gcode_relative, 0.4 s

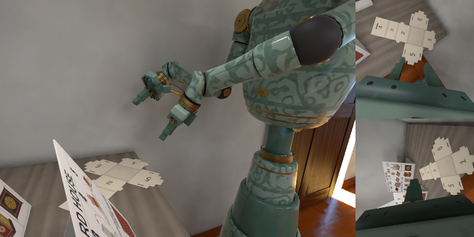R 533 -242 1054, 77 24 -59, -49 -36 -79, 0. L 469 -78 973, 36 -37 -85, -70 -71 1, 50. Base. Camera 730 527 1205, -43 -87 -26, -90 43 7

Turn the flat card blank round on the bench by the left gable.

T1 G91 G1 X-0.7 Y0.0 Z-87.9
T2 G91 G1 X-0.7 Y0.1 Z-87.4
